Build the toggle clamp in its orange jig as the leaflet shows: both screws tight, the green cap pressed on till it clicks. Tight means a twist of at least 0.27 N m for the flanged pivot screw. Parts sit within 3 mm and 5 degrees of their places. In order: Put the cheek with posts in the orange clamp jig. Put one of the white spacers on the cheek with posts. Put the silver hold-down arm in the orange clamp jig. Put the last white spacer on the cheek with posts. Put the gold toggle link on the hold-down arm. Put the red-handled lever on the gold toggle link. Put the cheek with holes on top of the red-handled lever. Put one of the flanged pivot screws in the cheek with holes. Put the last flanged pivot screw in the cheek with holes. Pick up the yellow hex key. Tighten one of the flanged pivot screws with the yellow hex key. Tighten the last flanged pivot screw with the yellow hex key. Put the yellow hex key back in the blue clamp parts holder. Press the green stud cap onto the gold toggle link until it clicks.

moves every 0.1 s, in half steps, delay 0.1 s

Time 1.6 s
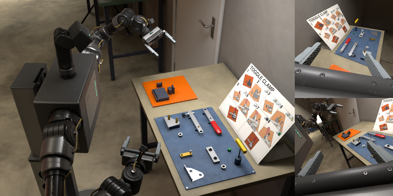C538 R492739486519514597598508480110e426741381 L521729640566536433425530441110e425740695

hold
R500496500 L500496500
R500488500e500488500 L500488500e500488500
R500476500e500474500 L500476500e500476500
R498464500e500462500 L500464500e500464500
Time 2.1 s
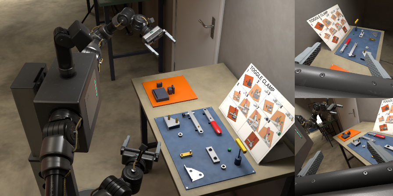C538 R492738486519514597598508480110e426740381 L521727640566536433425530441110e425739695

R498454500e500458500 L498454500e502458500
R500446500e502454500 L500444500e504450502
R500450500e502456500 L500450500e502452500
R500454500e500456500 L500456500e500454500
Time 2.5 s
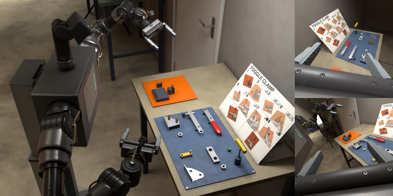C538 R492728486519514597598508480110e426731381 L521717640566535433425530441110e426730695

R500456500e500454500 L500456500e498456500
R500458500e500456500 L500458500e500458500
R500456500e500458500 L500456500e500458500
R500456500e500458500 L500456500e500456500
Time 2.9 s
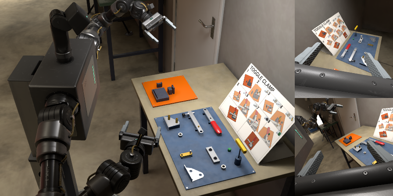C538 R492718486519514597598508480110e426722381 L521707640566536433425530441110e426721695

R500456500e500456500 L500456500e500456500
R500458500e500456500 L500458500e500458500
R500458500e500458500 L500460500e498458500
R500458500e500458500 L500458500e500458500
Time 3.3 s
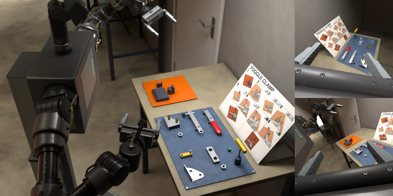C538 R492709486519514597598508480110e426713381 L521698640566536433425530441110e426712695

R500460500e498458500 L500458500e500458500
R500458500e498458500 L500458500e500458500
R500456500e500456500 L498456500e500456500
R498458500e500458500 L498458500e498458500
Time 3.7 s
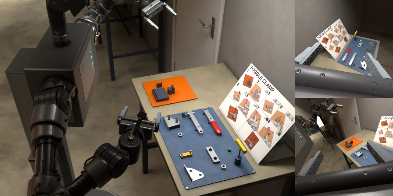C538 R492700486519514597598508480110e426704381 L521689640566536433425530441110e426703695

R498468500e498462500 L500468500e496464500
R500480500e498472502 L500480500e496476498
hold
hold
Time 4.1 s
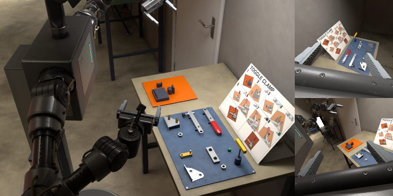C538 R492694486519514597598508480110e426696381 L521683640566536433425530441110e425695695

hold
hold
hold
hold
B500500505
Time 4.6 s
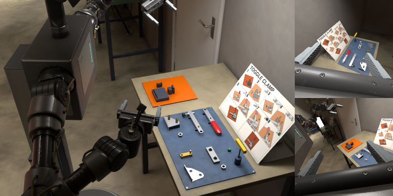C538 R492694486519514597598508480110e426696381 L521684640566536433425530441110e425695695

B500500513
B500500522
B500500530
B500500539
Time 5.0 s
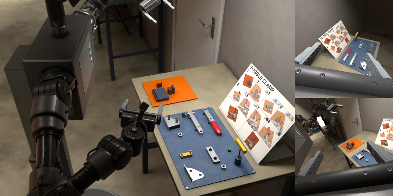C538 R494694489515514598598508483110e431696382 L518683643568536436426530439110e420695695

L498500502 B500500547
R500500502 B500500554
L498500502 B500500559
B500500566
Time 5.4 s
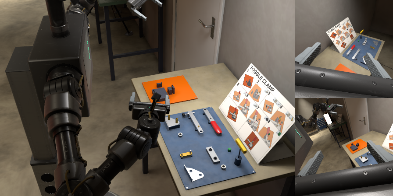C538 R499694501502514599600508496110e451696387 L503684658576536445435530430110e399695696

R500498502 B500500570
B500500575
B500500579
L498498500 B500500583
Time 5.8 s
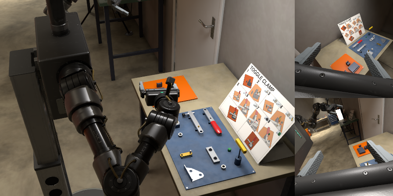C538 R505694522482514597598508517110e481696400 L476684675585536461451530418110e367695692

B500500583
B500500586
B500500586
B500500585
